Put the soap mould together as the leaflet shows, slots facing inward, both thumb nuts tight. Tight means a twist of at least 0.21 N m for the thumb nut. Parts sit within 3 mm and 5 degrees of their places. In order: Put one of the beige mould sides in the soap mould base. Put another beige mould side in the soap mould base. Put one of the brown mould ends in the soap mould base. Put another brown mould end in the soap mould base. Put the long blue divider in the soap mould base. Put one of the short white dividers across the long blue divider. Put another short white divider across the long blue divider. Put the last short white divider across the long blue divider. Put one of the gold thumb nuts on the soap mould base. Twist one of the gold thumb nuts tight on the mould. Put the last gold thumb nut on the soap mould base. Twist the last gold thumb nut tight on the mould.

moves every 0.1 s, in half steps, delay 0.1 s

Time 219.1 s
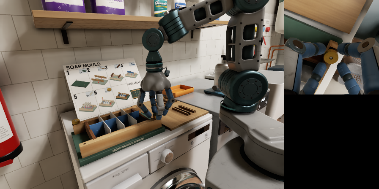C517 R504561379501600500539500408037t500472657i528500657m500528657r472500657e571471373

R500504500500396500500
R500504500500420500500
R500504500500450500500
R502502500500478500500
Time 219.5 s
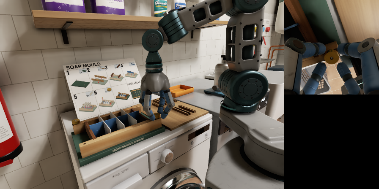C517 R504562379501600500588499453037t500472657i528500657m500528657r472500657e571471373

hold
hold
Rt500504500i496500500m500496500r504500500
hold
Rt500505500r504500500
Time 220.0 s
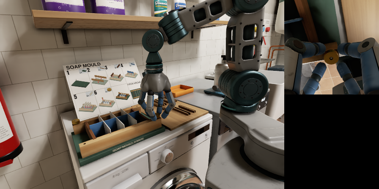C517 R504562379501600500591499458034t500473657i527500657m500527657r473500657e571471373

Rt500505500i496500500m500496500r504500500
Ri496500500m500496500r504500500
Rt500502499i497500499m500497499r503500499
Rt500506496i491500495m500491495r509500495
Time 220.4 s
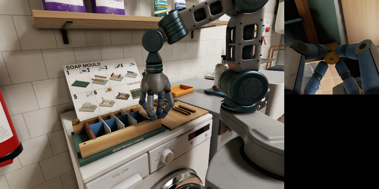C517 R504562379501600500591500458026t500477658i523500657m500522657r478500657e571471373

Rt500510494i485500492m500486492r515500492
R500500500500504500500t500508496i489500495m500490495r511500495
R500498500500524500500t500510495i485500493m500487493r514500493
R500498500500550500500t500512494i482500491m500484492r517500491
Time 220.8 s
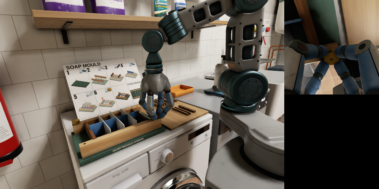C517 R504562379501600500589499455023t500478656i521500656m500520655r479500656e571471373

R500498500500580502500t500513494i480500490m500482491r519500490
R500498500500604502500t500515492i477500487m500479488r522500487
R500498500500614500500t500517491i475500485m500476486r525500485
R500498500500616498500t500518491i473500484m500475485r527500484
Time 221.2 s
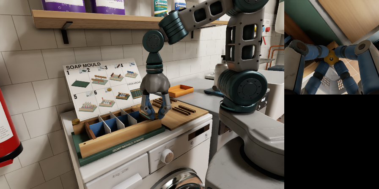C517 R504562379500600500544500410022t500479656i520500656m500520655r480500655e571471373

R502498500500618500500
R502498500500618500500t500518490m500474484
R502498500500618500500
R502498500500616500500e502502506
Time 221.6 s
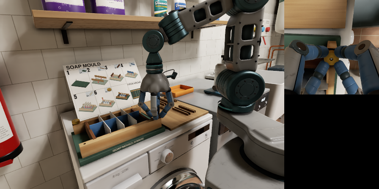C517 R504562379500600500470500405021t500479656i520500656m500520655r480500655e571471372

R502498500500616500500
R502498500500616500500
R502498500498618500500
R502498498498618500500
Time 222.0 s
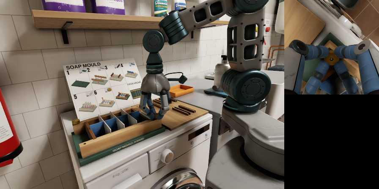C517 R504562379500600500404500472021t500479655i520500656m500520655r480500655e572471373

R502498498500616500500
R502498498500616500500
R502498498500616500500
R502498498498616500500
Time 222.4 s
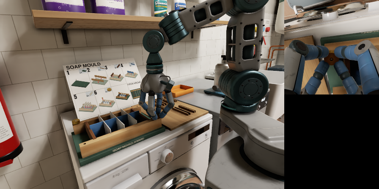C517 R504562379499600500417499556021t500479655i520500656m500520655r480500655e572471373

R502498498498616500500
R500498498500616500500
R500498498500618500500
R500498498500618500500t500517491i473499483r527499483
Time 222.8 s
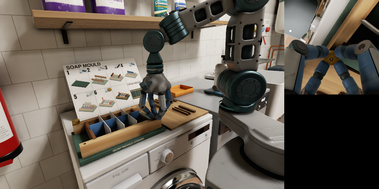C517 R504562379500600500478500598021t500479655i520500656m500520655r480500655e571470373

R500498498500616500500
R500498498500616500500
R500498498500616500500
R500498498500612500500
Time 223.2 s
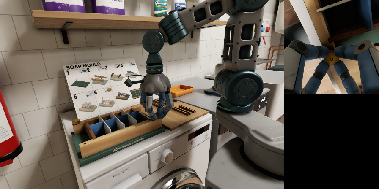C517 R504562379500600501561499579021t500479655i520500656m500520655r480500655e571470372

R500498498500594502500
R500498498500568502500
R500498498500536500500
hold
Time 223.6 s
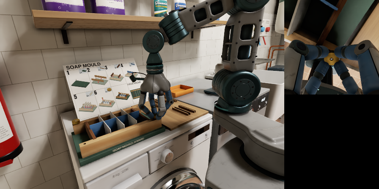C517 R504562379500600500598500519021t500479655i520500656m500520655r480500655e571470371

hold
Rt500513494i479499488m500480489r521499489
Rt500505498i492500497m500493497r507500497
Rt500499500i501500500m500501500r499500500
Rt500497500i503500500m500503500r497500500
Rt500497500i503500500m500503500r497500500
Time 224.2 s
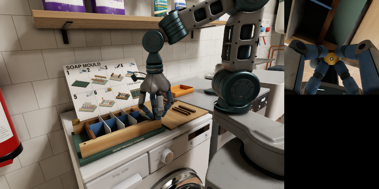C517 R504562379500600501599500517025t500478656i522500656m500521656r479500656e571470371

hold
hold
hold
R500500502500496500500i501500500m500501500r499500500
R500496502500476500500t500498501i503500501m500503501r497500501
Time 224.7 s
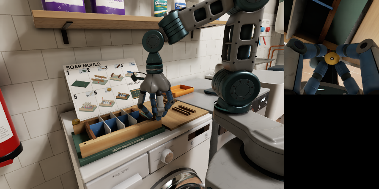C517 R504562379500600501598500518029t500475656i525500656m500523656r476500656e571470371

R500494500500450500500t500497501m500504501r496500501
R500494500500420500500t500496501i503500501m500504501r496500501
R500498500500396500500m500503501r497500501
R500500500500386500500m500502501r498500501
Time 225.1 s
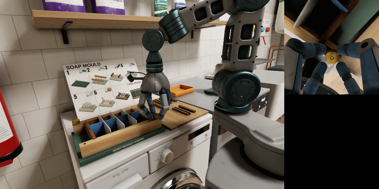C517 R504561379500600501586500551035t500473657i527500657m500527657r473500657e571470371

R500500500500384500500i502500500
R500500500500384500500m500501500r499500500
R500500500500382500500i501500500m500501500
R500500500500382500500
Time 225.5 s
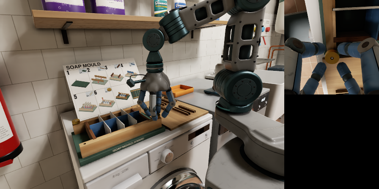C517 R504561379500600500507500600038t500471657i529500657m500529657r471500657e572470372

R500500500500384500500
R500500500500384500500
R500500500500384500500
R500500500500384500500
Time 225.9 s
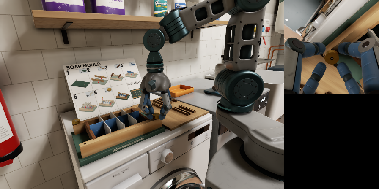C517 R504561379499600500428500569039t500471657i529500657m500529657r471500657e572470372

R500500500502384498500
R500500500502382500500
R500500500500382500500
R500500500500384500500
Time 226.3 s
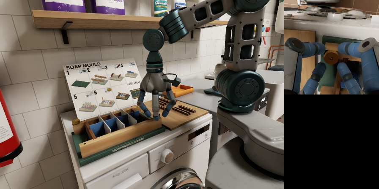C517 R504561379500600500400500500039t500471657i529500657m500529657r471500657e572470372

R500500500500384500500
R500498500500384500500
R500498500502384500500
R500500500502384500500
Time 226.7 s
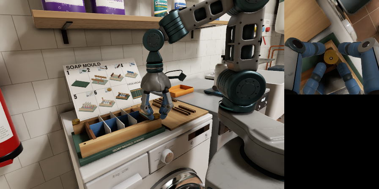C517 R504561379500600499436499423039t500471657i529500657m500529657r471500657e572470373

R500502500500384500500
R500500500500382500500
R500500500500382500500
R500502500500384500500
